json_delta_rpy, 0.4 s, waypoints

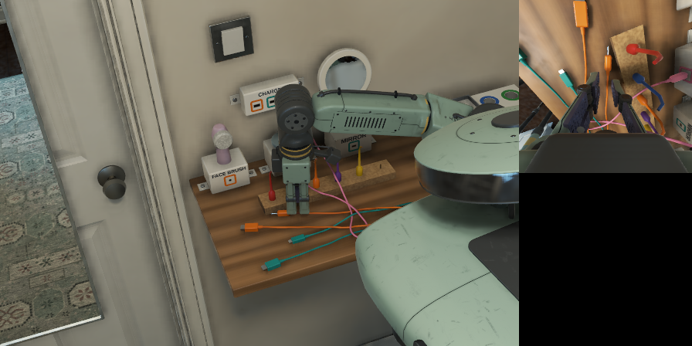R 634 74 46, 11 -2 -99, 90 -43 11, 20. Base. Camera -370 500 1012, 73 -26 -63, -40 -91 -9

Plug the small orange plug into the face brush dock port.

{"arm": {"position": {"x": 2.3, "y": 0.5, "z": -17.0}}}
